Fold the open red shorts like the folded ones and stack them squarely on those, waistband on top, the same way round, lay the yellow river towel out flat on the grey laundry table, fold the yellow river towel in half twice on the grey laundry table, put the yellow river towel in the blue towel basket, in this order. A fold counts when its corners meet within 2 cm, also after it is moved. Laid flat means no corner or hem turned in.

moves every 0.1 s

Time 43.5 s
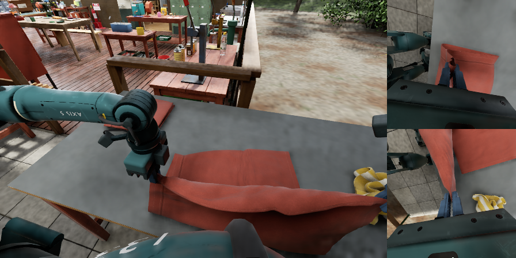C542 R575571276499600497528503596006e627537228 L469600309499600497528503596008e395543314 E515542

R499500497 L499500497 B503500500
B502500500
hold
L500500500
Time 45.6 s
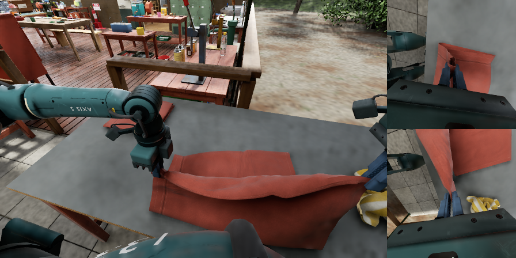C543 R578573288498600494528506596006e626538235 L471601314498600494528506596008e396544315 E515542

R506504525499500500500 L503502513498500500500
R507506527498500500500 L504502513
R507507528498500500500 L504503514499500501500
R507508529498500501500 L504504514498500501500
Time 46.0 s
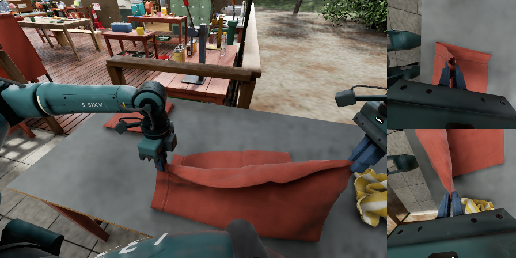C542 R581575300498600491528509596006e624539243 L472602320497600492528509596008e399544317 E515542

R507509529 L504504514
R507513530498500500500e492502519 L504505515498500500500
R507515530498500500500e490500521 L504506515498500500500
R507516530498500500500 L504508515498500500500
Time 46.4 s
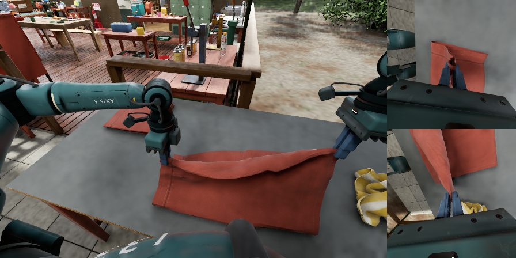C542 R585580313497599488528513595006e620540252 L474604326497599489528512595008e402545318 E515542

R508517529498500500500 L504509515498500501500
R507520528498500501500 L504509515498500501500
R506521528498500501500 L504510514e510500505
R506522526 L503510513498500500500
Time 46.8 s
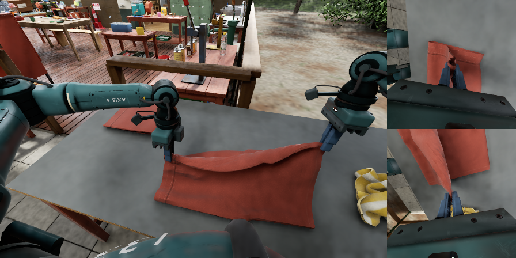C543 R588588325495599484528516595006e615542262 L476608332496599486528515595008e406547320 E515542

R505523525498500500500 L503510513498500500500
R505525523 L503511512498500500500
R504526521498500500500 L503512511498500501500
R504525518498500500500 L503512509
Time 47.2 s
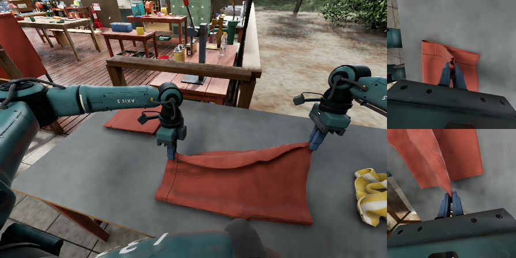C542 R590599335495598481528520594006e608546270 L477613337495598482528518594008e410549322 E515542

R503525515498500501500 L503512509499500500500
R503524513 L502512508498500500500
R502525512499500500500 L501511507
R501523510498500500500 L501511506499500501500
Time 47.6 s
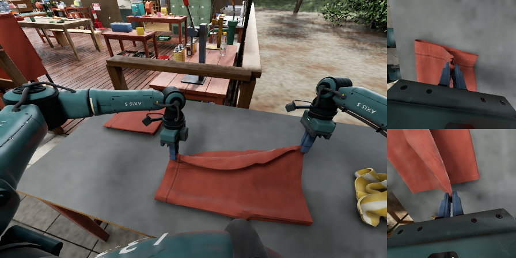C542 R591610340494598479527522594006e602551276 L478618340494598480528521594008e413551323 E515542

R501523509 L501510505499500501500
R501521508499500500500 L502510504498500500500
R501520506499500500500 L502509504
R500518505499500500500 L501509504499500500500
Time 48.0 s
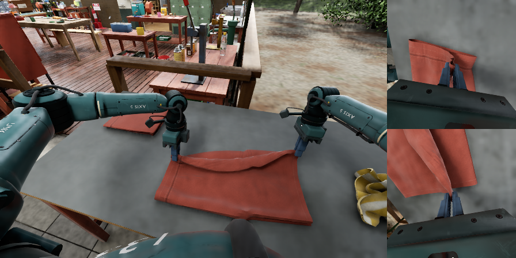C542 R591618343493597477527524593006e595555281 L479622342494597478527523593008e415553324 E515542

R500516504 L500507503
R500510502 L500504501
R500503500500500500500
L500500500
L500500500499500500500
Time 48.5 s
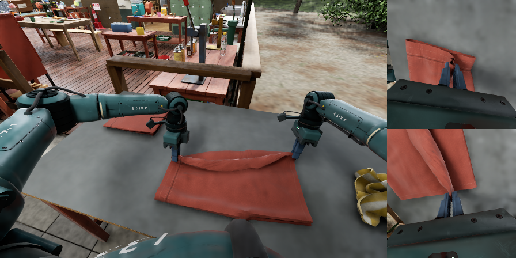C542 R591622344493597476527525593006e592557283 L479624343494597478527523593008e416554324 E515542

hold
hold
hold
hold
R500502502501500500500 L500502501501500500500
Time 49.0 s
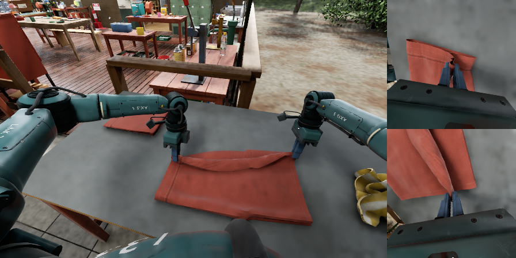C542 R591622344493597477527524593006e592557283 L479624343494597477527524593008e416554324 E515542

R500504503502500500500 L501504502503500500500
R499507504503500499500 L501506503504500499500
R499508504504500499500 L501507503504500499500
R499508505505500499500 L500507503505500499500
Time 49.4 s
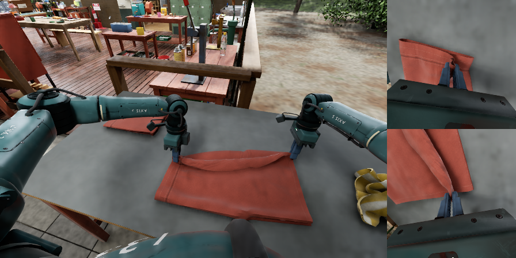C542 R591625346494598482528519594006e592558282 L479626344495598483528518594008e416555324 E515542

R500508505505500499500 L501507504505500498500
R499508505505500499500 L501507504505500498500
R499508504505500498500 L501507504504500499500
R500507504505500498500 L501506503504500499500
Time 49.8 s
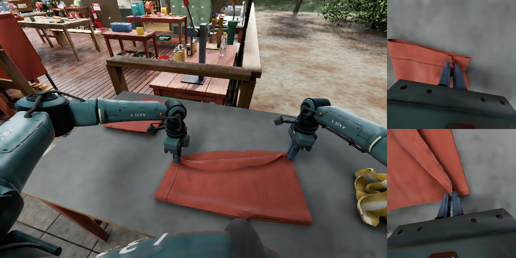C542 R591628348497599489528512595006e594559281 L480629346497599489528511595008e415556323 E515542

R500505503 L501505502503500499500
R499503502502500500500
L500501500501500500500
L500500500
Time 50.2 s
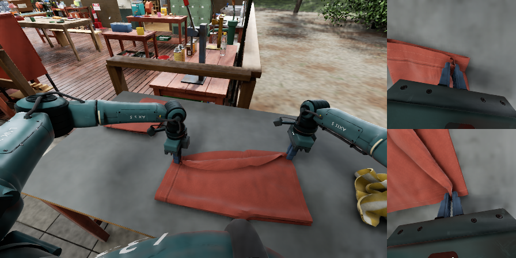C542 R591629349497600492528509596006e595560280 L480630346497600492528508596008e414556323 E515542

hold
R500501500500500500533 L500500501500500500531
hold
hold
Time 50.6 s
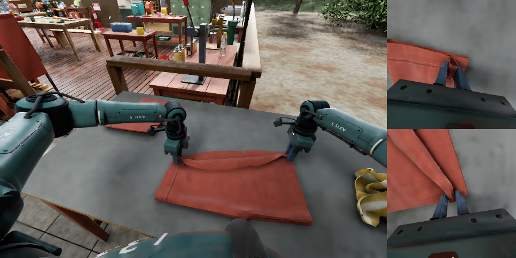C542 R591629349497600492528509596020e595560280 L480630346497600492528508596019e414556323 E515542

hold
hold
hold
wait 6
R501500502501500500521 L500500502501500500521
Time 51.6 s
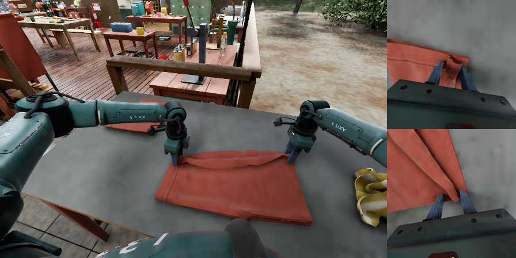C542 R591629349497600492528509596039e595560280 L480630346497600492528508596039e414556323 E515542

R501500504503500499500 L501500504502500499500
R502499506504500498500 L502500506504500499500
R502499507505500498500 L502499507505500499500
R503499508506500499500 L502499508505500499500
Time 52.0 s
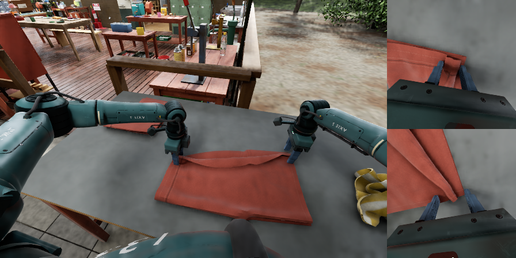C542 R591629351499600497528503596060e596560279 L481630348499600497529503596039e414556323 E515542

R503499509506500499500 L502499510505500498500
R503499511507500498500 L503499512506500498500
R503499512507500498500 L503499513506500498500
R504499513507500498500 L504499514506500498500
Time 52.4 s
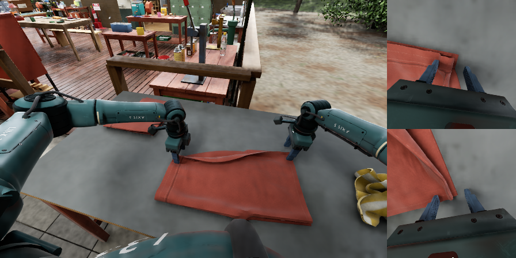C542 R593628355502600507528493596060e597559278 L482630353501600505529495596060e414556323 E515542

R504499514508500497500 L505498516506500498500
R504499516508500497500 L505498519506500498500
R505499517508500498500 L506498521506500498500
R505499519508500498500 L506499521506499499500
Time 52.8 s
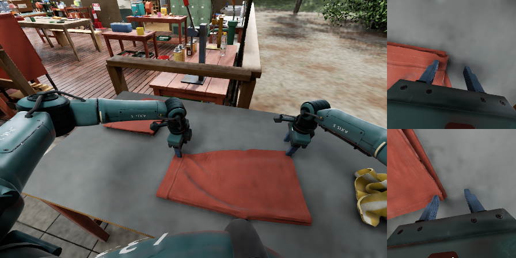C542 R595628362505598518528481594060e597559279 L484629361504599514528486595060e415556323 E515542

R505499518508500498500 L506498520506500499500
R505498517508500498500 L505496517505500499500
R505497515507500498500 L503494515504500499500
R503494513507500498500 L504492512504500499500
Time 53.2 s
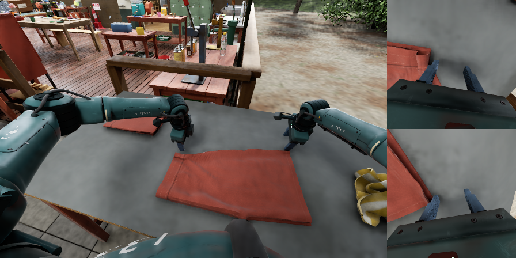C542 R597627369508595529527470591060e595560280 L486628368506598520528479594060e418556324 E515542

R503490511506500498500 L503489510503500499500
R503486508505500498500 L502486508503500499500
R502484507504500499500 L502486507
R502484506504500499500 L501487505502500499500
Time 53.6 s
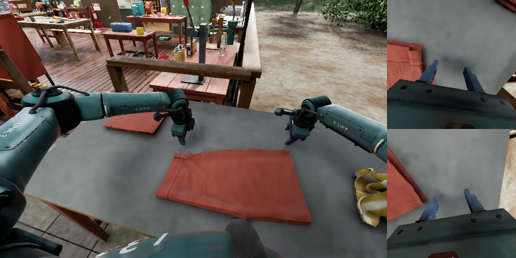C542 R598622373511593536526463589060e596558279 L487622372507597524527475593060e418554325 E515542

R501486505504500499500 L501489503502500499500
R501492503 L500493502
R500497501
hold
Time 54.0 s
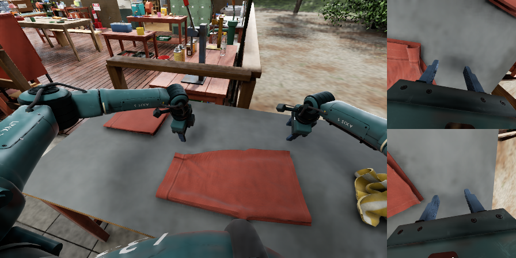C542 R598618374512591539526459588060e598556279 L488619373508596526527473592060e418553325 E515542

hold
R497497499501503501504 L503498495501503501504
R493495497502505503500 L506495489502506502500
R490493496503507504500 L508492486503508503500e500491501
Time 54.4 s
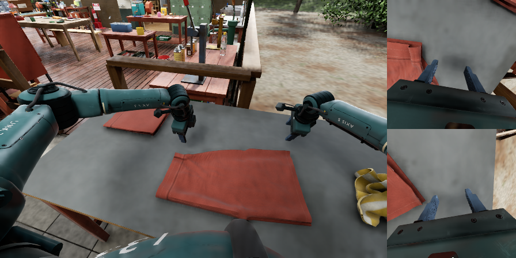C543 R597617374511591540530459586064e599556278 L489618371508596527532472591064e418552324 E515542

R489493496503508504500 L509492485503509503500
R487493496503509504500 L510492484503510503500
R487493495504510504500 L511493482503510503500
R486493495504511505500 L512492481504511503500
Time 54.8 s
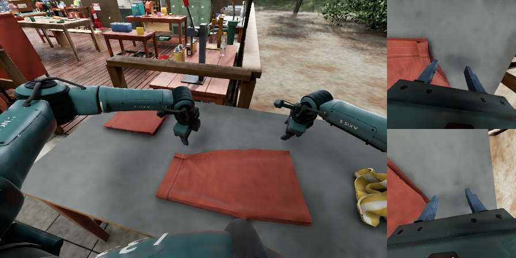C543 R592614372512590543543457579064e602555275 L493615364508595531545469584064e418549325 E515542

R485493494504511505500 L513492479504512504500
R484494494505512506500 L513493478504513505500
R483494493505513506500 L514494478504514504500
R483495493505513506500 L515494477504514504500
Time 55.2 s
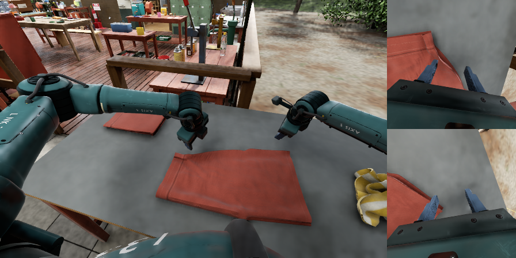C542 R586612370512588546558456569064e604555273 L498612356508593535560468573064e420547326 E515542

R482495493505513506500 L516495476504514505500
R481496492506514507500 L517496475505515505500
R481497492506515507500 L517497475505516505500
R481498492506515507500 L517498475505516505500
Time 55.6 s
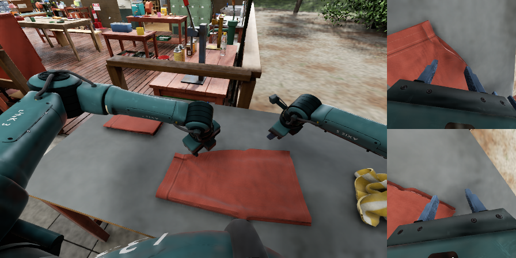C542 R577609366514585551576458549064e605556272 L505610344510591540578468554064e426545327 E515542

R481499492506515507500 L517499475505515505500
R481500491505514508500 L517500474505515506500
R480501491505514509500 L518501474506515507500
R480502491506514509500 L518503475506514507500
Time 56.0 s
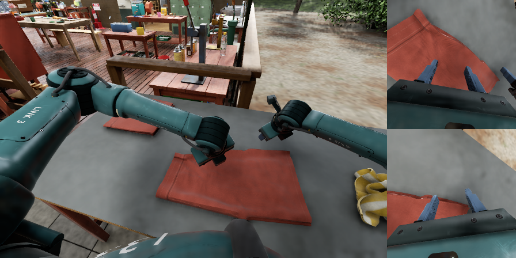C542 R569609362516582555589464528064e605559272 L513610333512589545590472532064e436544328 E515542

R481504491506513509500 L517504476506514507500
R481506491505512509500 L517505477506514507500
R482507492505512509500 L517507477505514507500
R482508492505512509500 L517508477505513507500
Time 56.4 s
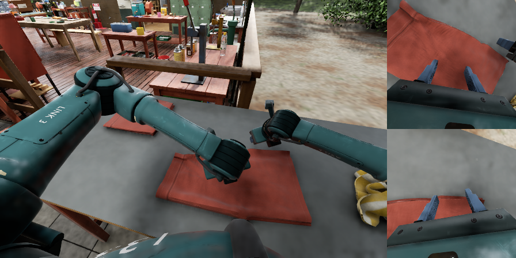C542 R561612359516579559596475509064e603564271 L520612323513586550597479510064e448544328 E515542

R483509492505512508500 L515509478505512507500
R484510492505512508500 L515510480505512506500
R485510492504511507500 L515510481505511506500
R486510492504510507500 L514510482504511505500
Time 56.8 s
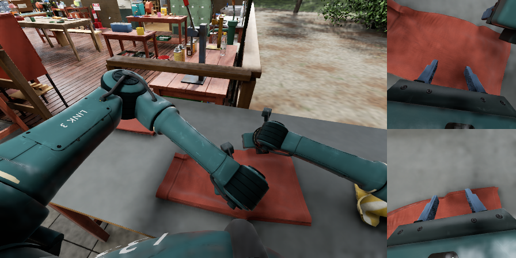C542 R554616355517577561599486490064e600570271 L526616314514583554599489492064e461545326 E515542

R487509493504509506500 L513510483504510505500
R488510494504508506500 L512510485504509505500
R489509494503508505500 L511509486503508504500
R490509494503507505500 L510508487503508504500
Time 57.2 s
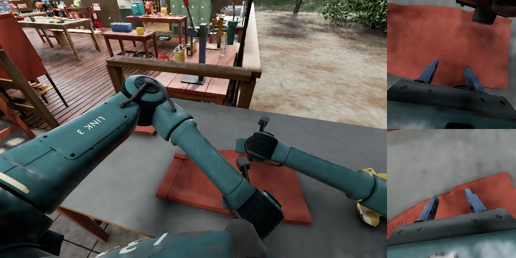C542 R549620353518575563597496477064e597576271 L531620308516581557597497478064e470547322 E515542

R491507495503506504500 L509508489503507503500
R495504497
R498502499500501501500 L501502498
L500500500
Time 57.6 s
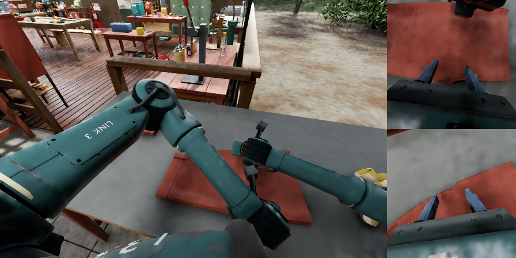C542 R546621351519574564596500472064e596579270 L534622305517580558596500472064e475548320 E515542

hold
hold
R500502500 L500502499
R500504499 L500504498
R499506498 L499506497
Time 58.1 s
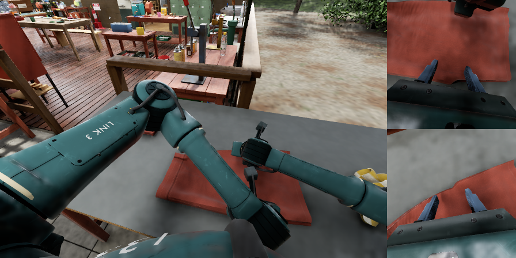C542 R546622351519575564596500472064e596579270 L534623304517580558596500472064e475549320 E515542

R498507498e499500501 L499507497
R498508499 L499508497
R498507499 L500509498
R498508498 L499509498
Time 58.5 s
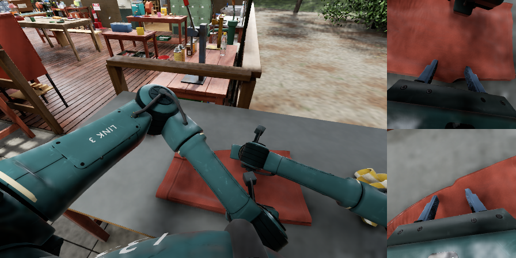C542 R545625351519574564596500472064e595579270 L533626303517580558596500472064e476551319 E515542

R498507498 L499508497
R498506498500500499500 L499506497
R499505498 L500505498
L500503499
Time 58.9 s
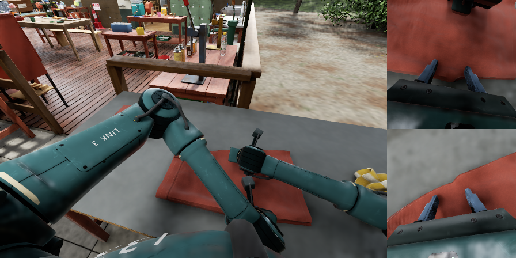C542 R545628350519574564596499472064e594581270 L533629302517580558596500472064e477553319 E515542

R500501500
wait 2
R500500500 L500500500
R500501501 L500501501
R500502501 L500502501
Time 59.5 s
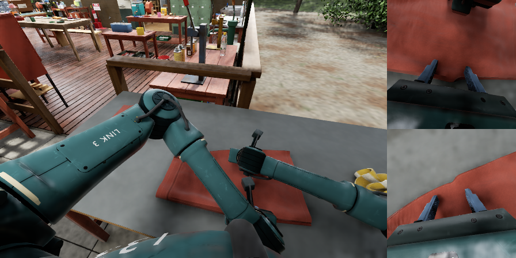C542 R545628350519574564596499472064e594581270 L533629302517580558596500472064e477553319 E515542

R501502502 L500502502
R501502502 L501502502
R500502502 L501502502
R500503502 L501502501
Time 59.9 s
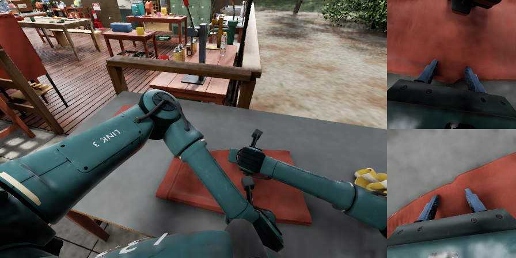C542 R545630351519574564596500472064e594581270 L533630303517580558596500472064e476553319 E515542

R501503502 L500502501
R501502502
R501502502 L500501501
L501502501
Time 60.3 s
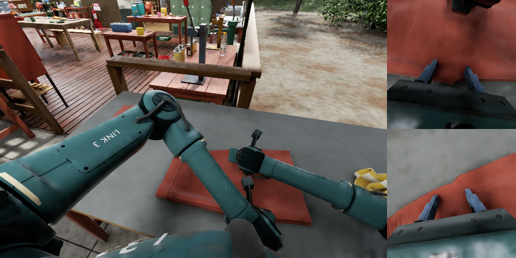C542 R545630352519574564596500472064e593581270 L533631303517580558596500472064e476553319 E515542

R501502501 L501502501
R501503501 L500502501
L500502502
L500502502
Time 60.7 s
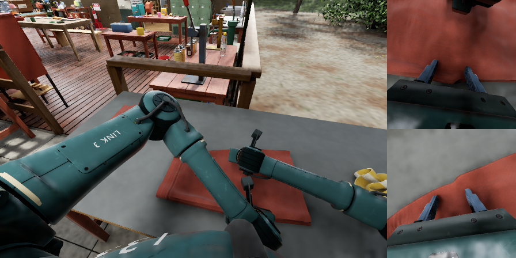C542 R545630352519574564596500472064e593582270 L534632304517580558596500472064e476554319 E515542

hold
R501503501 L500502501
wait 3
R501503501500500500490 L501501501499500501490
R501503501500500500490 L501502501499500501490
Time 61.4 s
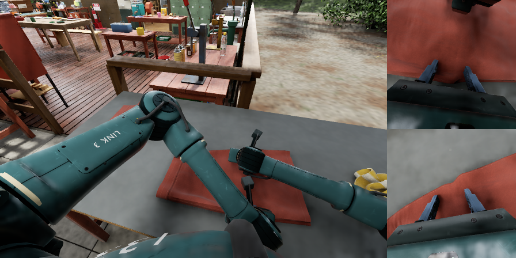C542 R545630352519574565596500472062e594582270 L534632304517580558596500472062e477554319 E515542

R501504501499500500490 L501502502500500500490
R502504500499500500494 L500502501500500500494
R502504500 L500503501
hold
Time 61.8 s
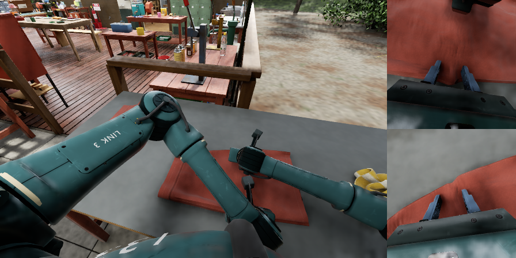C542 R545630352518574565596501472049e594582270 L534632304517580558596500472049e477554319 E515542

R502505501499501499500 L500503501
hold
hold
hold
L500504502
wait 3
R502505500499500500490 L500503501499500500490
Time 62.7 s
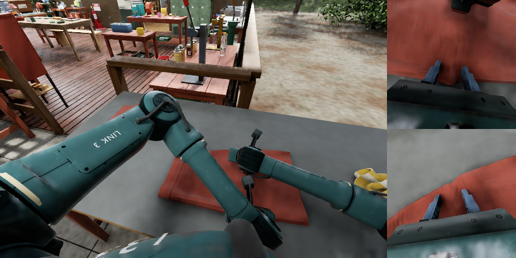C542 R545630353519574565596500472049e593582271 L534632305517580558596500472049e477554319 E515542

R502505500499500500490 L500504501499500500490
R502505501499500499490 L500504501500500500490
R501505500499500499494
hold
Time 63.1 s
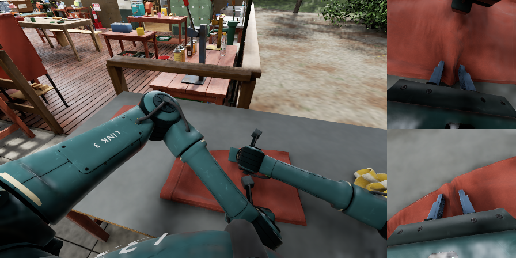C542 R545630353519574565596500472035e593582271 L534632305517579558596500472035e477554319 E515542

R502506500
hold
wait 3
R502506500499501500490 L500504501499500500490
R502506500499501500490 L500504501499500500490
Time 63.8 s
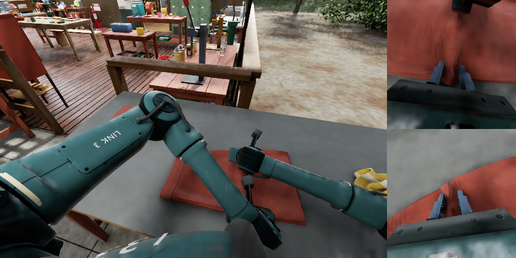C542 R545630353519574565596500472027e593582271 L534632305517579558596500472032e477554319 E515542

R501506500499500500490 L500504500499500500490
L500504500499501500492
hold
hold
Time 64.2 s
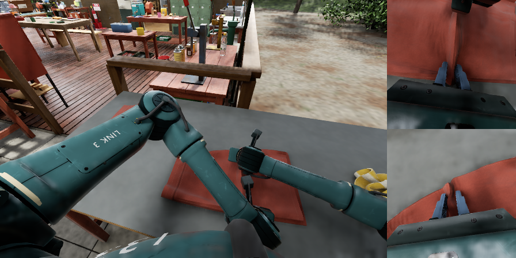C542 R545630353519573565596500472022e593582271 L534632305517579558596500471020e476554319 E515542

R502507500
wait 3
R502506500498501500490 L501504501499500501490
R502506500498501500490 L501504501499500501490
R502507500499500500490 L500504500499500500490
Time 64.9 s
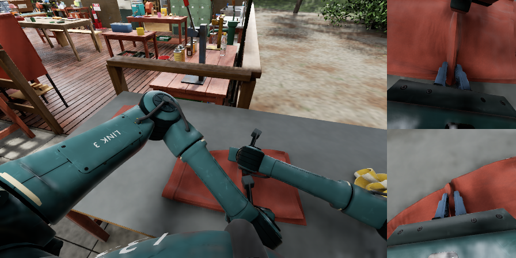C542 R545630353519574565596500472014e593582271 L534632305517580558596501471020e477554319 E515542

R503507499499500500493
R503507499499501500493
R502507500498501500495
R502507500498500500495 L501504501499500500493
